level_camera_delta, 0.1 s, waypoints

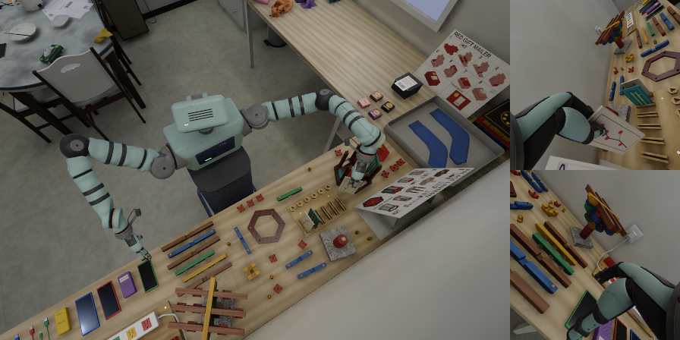R -515 1097 189, 0 100 0, 50 0 -86, 81, tips 13 -10 103, 18 89 104, 3 90 105. L 354 977 422, 3 100 -5, 32 4 95, 0, tips 13 -33 104, 18 -42 106, 4 -44 105. Base. Camera 2052, -4 90 44, 100 4 0

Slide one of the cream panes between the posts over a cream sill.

R500500500 L523474516498482499500t507459470i495530480m500515491 B500499500
